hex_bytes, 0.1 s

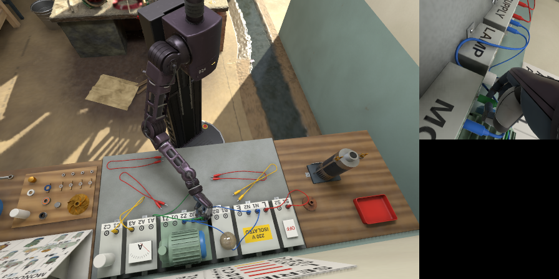R 2 951 95, -19 36 -91, 97 -7 -23, 1, tips 11 29 90, 15 47 94, 5 38 52, -8 37 47, -19 35 43. Base. Camera 1026, 3 89 46, 100 -3 0

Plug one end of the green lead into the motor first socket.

8137F68098058137F7FFF800800800800800800800800800800800800800800800800800800
